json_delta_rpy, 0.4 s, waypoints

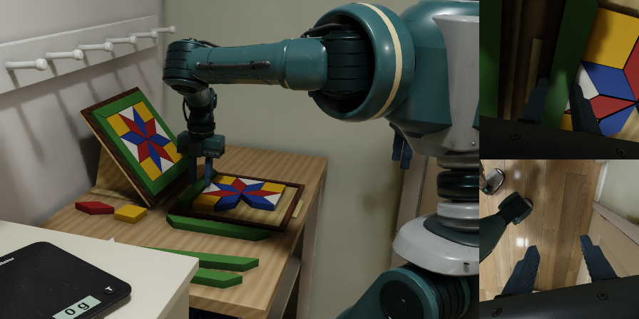R 301 -229 110, 0 1 -100, 88 -47 0, 52. L 552 209 40, -1 0 -100, -75 -66 0, 28. Base. Camera -564 813 567, 79 -51 -35, -53 -85 4

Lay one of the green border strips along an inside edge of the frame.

{"right": {"position": {"x": 0.0, "y": -0.1, "z": 0.0}}, "left": {"position": {"x": 0.0, "y": 0.0, "z": -3.0}, "grip": 0.22}}
